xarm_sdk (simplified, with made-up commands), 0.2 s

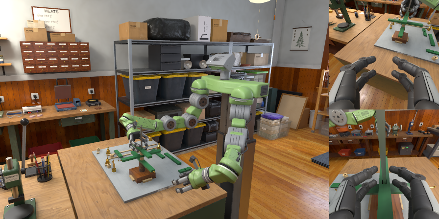R 632 -18 207, -2 91 -40, 100 2 -1, 24, tips 19 -21 146, 18 19 145, -18 27 147, -18 -26 147. L 631 388 198, 30 -78 -55, -93 -36 1, 36, tips 18 26 146, 18 -27 147, -18 -27 147, -18 26 147. Base. Camera 1112 1104 749, -48 -84 -25, -87 49 0
right.set_servo_cartesian([631.8, -17.8, 206.8, -178.9, -66.1, 90.0])
right.set_gripper_position(164)
right.move_thumb(18.8, -20.9, 145.7)
right.move_index(18.4, 19.4, 144.9)
right.move_middle(-18.4, 26.7, 146.9)
right.move_ring(-18.4, -26.1, 146.8)
left.set_servo_cartesian([631.3, 388.2, 197.6, 179.3, -56.9, -68.5])
left.set_gripper_position(246)
left.move_thumb(18.4, 25.9, 146.2)
left.move_index(18.4, -26.5, 146.5)
left.move_middle(-18.4, -26.6, 146.8)
left.move_ring(-18.4, 26.1, 146.5)
base.move(0.0, 0.0, 0.0)

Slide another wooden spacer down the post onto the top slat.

right.set_servo_cartesian([631.9, -17.7, 206.9, -178.9, -66.2, 90.0])
right.set_gripper_position(231)
right.move_thumb(18.8, -25.1, 146.6)
right.move_index(18.4, 25.1, 146.6)
right.move_middle(-18.4, 25.6, 147.1)
right.move_ring(-18.4, -26.4, 147.0)
left.set_servo_cartesian([631.4, 388.2, 197.5, 179.3, -56.9, -68.4])
left.set_gripper_position(248)
left.move_thumb(18.4, 26.0, 146.2)
left.move_index(18.4, -26.2, 146.5)
left.move_middle(-18.4, -26.3, 146.8)
left.move_ring(-18.4, 25.6, 146.7)
base.move(0.1, -0.2, 0.0)
